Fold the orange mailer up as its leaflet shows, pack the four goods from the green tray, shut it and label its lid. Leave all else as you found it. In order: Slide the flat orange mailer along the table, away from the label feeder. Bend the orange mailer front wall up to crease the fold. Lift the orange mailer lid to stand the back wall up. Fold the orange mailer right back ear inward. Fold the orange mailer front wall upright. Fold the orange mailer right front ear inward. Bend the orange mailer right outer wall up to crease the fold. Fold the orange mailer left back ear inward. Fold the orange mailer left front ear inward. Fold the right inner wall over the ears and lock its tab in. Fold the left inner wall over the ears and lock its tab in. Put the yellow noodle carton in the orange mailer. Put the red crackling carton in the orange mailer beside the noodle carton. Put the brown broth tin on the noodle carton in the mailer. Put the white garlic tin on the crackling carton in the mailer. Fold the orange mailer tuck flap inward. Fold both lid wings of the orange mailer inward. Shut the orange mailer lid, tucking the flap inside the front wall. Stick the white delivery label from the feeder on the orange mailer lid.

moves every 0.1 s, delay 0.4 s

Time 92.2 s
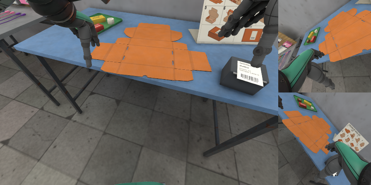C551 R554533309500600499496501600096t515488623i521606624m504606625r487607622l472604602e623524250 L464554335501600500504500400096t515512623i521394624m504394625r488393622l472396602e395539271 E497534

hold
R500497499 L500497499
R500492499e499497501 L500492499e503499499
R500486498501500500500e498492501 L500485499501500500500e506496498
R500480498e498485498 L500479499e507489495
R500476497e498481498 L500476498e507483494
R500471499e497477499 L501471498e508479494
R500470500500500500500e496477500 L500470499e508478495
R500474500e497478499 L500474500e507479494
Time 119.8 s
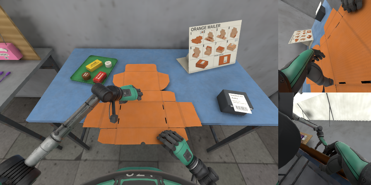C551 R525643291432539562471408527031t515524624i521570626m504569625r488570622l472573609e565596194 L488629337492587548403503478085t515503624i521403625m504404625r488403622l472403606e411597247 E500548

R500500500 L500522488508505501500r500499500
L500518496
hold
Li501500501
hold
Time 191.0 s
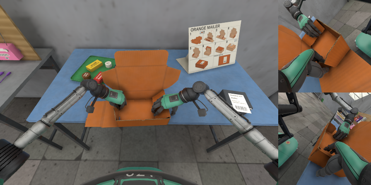C551 R533637325490599500401490499082t515501626i521594627m504600626r487595622l472596606e597588255 L473640339501599515400501502000t515462624i520450625m505450625r488451621l473452609e408589263 E500548

hold
R503500502
R503500502
R503499502
R502500501
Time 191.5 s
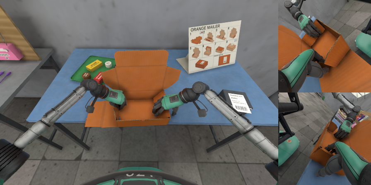C551 R535638325493600500400493499082t515501626i521595627m504600626r487595622l472596606e598588255 L473640339501599515400501502000t515462624i520450625m505450625r488451621l473452609e408589263 E500548

R503500501
R503500502
R503499502
hold
hold
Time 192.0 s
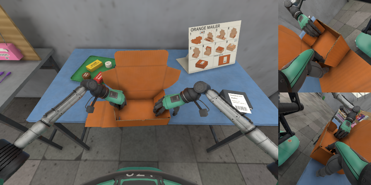C551 R536638325493600500400493499082t515501626i521595627m504600626r487595622l472596606e598588254 L473640338501599515400501502000t515462624i520450625m505450625r488451621l473452609e408589263 E500548

hold
hold
hold
hold
hold
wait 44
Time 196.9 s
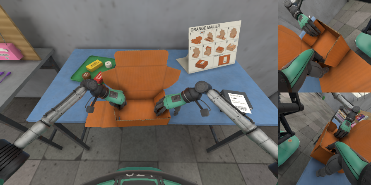C551 R537637325493600500400493499082t515501626i521595627m504600626r487595622l472596606e599587254 L473640339501599515400501502000t515462624i520450625m505450625r488451621l473452609e408589263 E500548

hold
hold
hold
Ri500501499
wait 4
R499501502
R498501502
R497502502
R497502501
R496502501
R496502501
R496503502
R497503502
R497502502
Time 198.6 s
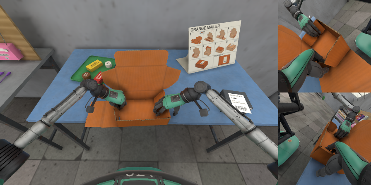C551 R536638325493600500400493499081t515501626i521594628m504600626r487595622l472596606e598588254 L473640339501599515400501502000t515462624i520450625m505450625r488451621l473452609e408589263 E500548

hold
hold
R501501501
R502500501
R503500501
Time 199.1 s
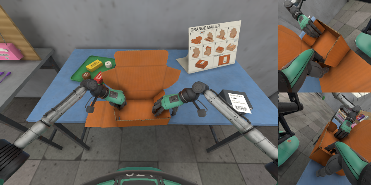C551 R534638325493600500400493499081t515501626i521593628m504600626r487595622l472596606e598588255 L473640339501599515400501502000t515462624i520450625m505450625r488451621l473452609e408589263 E500548

R503500502
R504500502
R504500502
R503500502
R503500502
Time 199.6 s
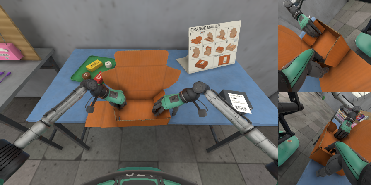C551 R535638325493600500400493499082t515501626i521594627m504600626r487595622l472596606e598588254 L473640339501599515400501502000t515462624i520450625m505450625r488451621l473452609e408589263 E500548

R503499502
hold
hold
hold
hold
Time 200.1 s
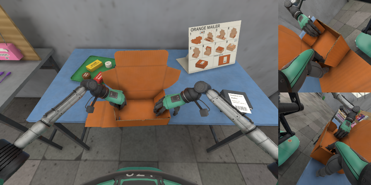C551 R537637325493600500400493499082t515501626i521595627m504600626r487595622l472596606e599587254 L473640339501599515400501502000t515462624i520450625m505450625r488451621l473452609e408589263 E500548

hold
hold
hold
hold
hold
hold
hold
hold
hold
hold
hold
hold
hold
hold
hold
hold
hold
hold
hold
hold
hold
hold
Ri500502499
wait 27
R499501501
R498502501
R497502502
R497502502
R496502502
R496502501
R497502501
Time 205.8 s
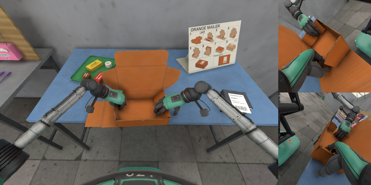C551 R536637325493600500400493499082t515501626i520594627m504600626r487595622l472596606e599587254 L473640339501599515400501502000t515462624i520450625m505450625r488451621l473452609e408589263 E500548

R497502501
R497503501
R497502502
R499501502
R501500502
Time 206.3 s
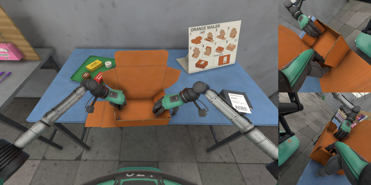C551 R534638325493600500400493499082t515501626i520594627m504600626r487595622l472596606e598588255 L473640339501599515400501502000t515462624i520450625m505450625r488451621l473452609e408589263 E500548

R503500502
R503500502
R504500502
R503500501
R503500501
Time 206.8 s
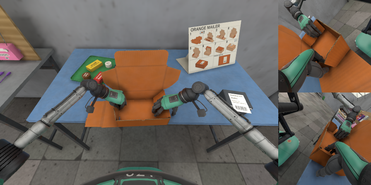C551 R534638325493600500400493499082t515501626i521594627m504600626r487595622l472596606e598588255 L473640339501599515400501502000t515462624i520450625m505450625r488451621l473452609e408589263 E500548

R503500502
R503500502
R503499502
hold
hold
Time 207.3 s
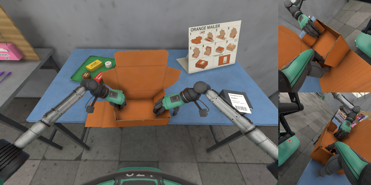C551 R536638325493600500400493499082t515501626i520595627m504600626r487595622l472596606e598588254 L473640339501599515400501502000t515462624i520450625m505450625r488451621l473452609e408589263 E500548

hold
hold
hold
hold
hold
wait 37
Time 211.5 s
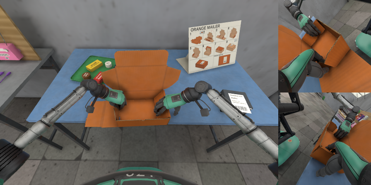C551 R537637325493600500400493499083t515501626i521596627m504600626r487595622l472596606e599587254 L473640339501599515400501502000t515462624i520450625m505450625r488451621l473452609e408589263 E500548

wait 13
R501501501
hold
hold
hold
hold
hold
hold
hold
hold
hold
hold
hold
hold
R500501502
hold
hold
hold
hold
hold
hold
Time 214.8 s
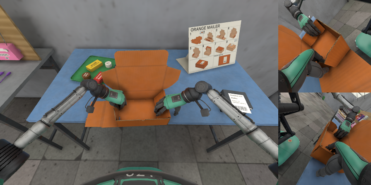C551 R537637325493600500400493499083t515501626i520597627m504600626r487595622l472596606e599587254 L473640339501599515400501502000t515462624i520450625m505450625r488451621l473452609e408589263 E500548

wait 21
R502501502
R503501502t500497500i500502499m500501500r500503500l500502499
Rt500492499i500505499m500503500r500507500l500505498
Ri500504499m500501500r500506500
hold
R500501502t500500499i501504499m500498500r500497500
Rt500502501i500501500m501500500l500497502
Rt500507502i500498501m501498500
R500502503t500507501i500496501m500497500r500499500
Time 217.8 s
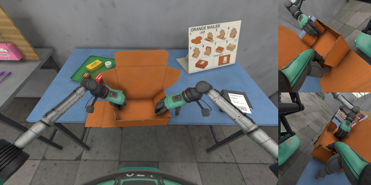C551 R538637325493600500400493499093t515494625i521601626m504602626r487601622l472601604e599587254 L473640339501599515400501502000t515462624i520450625m505450625r488451621l473452609e408589263 E500548

Rt500506501l500498501
Rm500498500r500499500
R499501503500499500500
hold
Rr500499500
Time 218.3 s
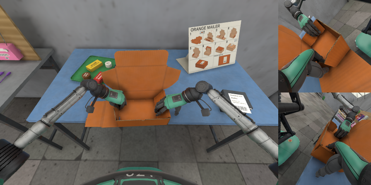C551 R538638325493600500400493499084t515501626i521599626m504600625r487599622l472598606e599587254 L473640339501599515400501502000t515462624i520450625m505450625r488451621l473452609e408589263 E500548

R500501502i500501500
R500501503
Rr500499500
R499502503
hold
R499502503499499500500r500499500
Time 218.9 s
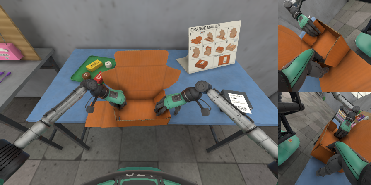C551 R538638325492600500400492498082t515501626i521598627m504600625r487598622l472597606e599587255 L473640339501599515400501502000t515462624i520450625m505450625r488451621l473452609e408589263 E500548

hold
Rr500499500
R500501502r500499500
R500501503
Rr500499500
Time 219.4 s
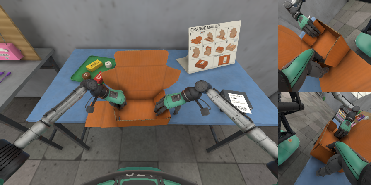C551 R537638326492600500400492497083t515501626i522600626m504600625r487597621l472597606e598587256 L473640339501599515400501502000t515462624i520450625m505450625r488451621l473452609e408589263 E500548

R500502503500499499500
hold
hold
hold
R500501502
hold
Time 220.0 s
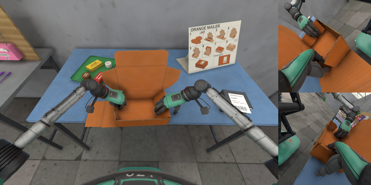C551 R537638327493600500400493496083t515501626i522600626m504600625r487597621l472597606e598587256 L473640339501599515400501502000t515462624i520450625m505450625r488451621l473452609e408589263 E500548

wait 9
R499501502
R498501502
R498500502
R498500502
hold
R498500501
hold
R498500501
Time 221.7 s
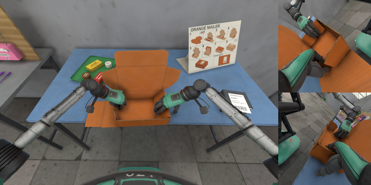C551 R537638327493600500400493496083t515501626i522600626m504600625r487597621l472597606e597587257 L473640339501599515400501502000t515462624i520450625m505450625r488451621l473452609e408589263 E500548

hold
R498500502
R498500502
hold
R498500502
